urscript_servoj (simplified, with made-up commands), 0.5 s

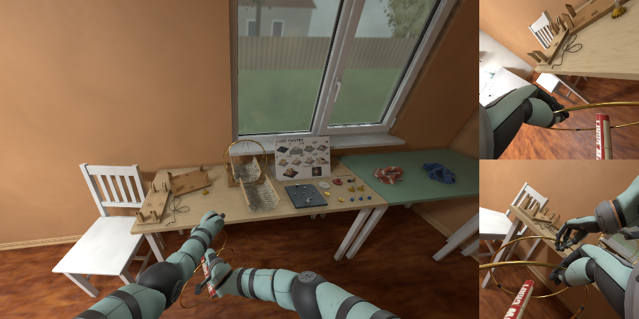R joints 49 -5 -92 43 -8 -39 123, 453 139 808, 21 28 -94, 92 28 29, 0, tips 11 48 99, 17 35 102, 3 37 104. L joints 46 -7 4 27 -14 -83 123, 541 178 819, 0 -8 -100, -33 -94 7, 0, tips 10 -43 102, 18 -40 104, 3 -44 106. Torso joints 401. Base. Head 0 32. Camera 90 1 1554, 84 0 -54, 0 -100 0
right: servoj([0.8481, -0.0855, -1.6065, 0.7582, -0.1310, -0.6826, 2.1548])
right: rq_move(255)
right: set_thumb([0.011, 0.048, 0.099])
right: set_index([0.017, 0.035, 0.102])
right: set_middle([0.003, 0.037, 0.104])
left: servoj([0.8045, -0.1193, 0.0680, 0.4789, -0.2461, -1.4527, 2.1413])
left: rq_move(255)
left: set_thumb([0.010, -0.043, 0.102])
left: set_index([0.018, -0.040, 0.104])
left: set_middle([0.003, -0.044, 0.106])
set_torso([0.401])
set_base([0.000, 0.000, 0.0000])
set_head([0.0002, 0.5593])

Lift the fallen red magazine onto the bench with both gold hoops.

right: servoj([0.8471, -0.0912, -1.6106, 0.7479, -0.1333, -0.6774, 2.1589])
right: set_thumb([0.016, 0.060, 0.092])
right: set_index([0.016, 0.025, 0.097])
right: set_middle([0.004, 0.031, 0.100])
left: servoj([0.8084, -0.1177, 0.0656, 0.4698, -0.2441, -1.4485, 2.1429])
left: set_thumb([0.010, -0.053, 0.098])
left: set_index([0.017, -0.035, 0.102])
left: set_middle([0.004, -0.037, 0.103])
set_torso([0.408])
set_base([0.000, 0.000, -0.0001])
set_head([0.0022, 0.5607])
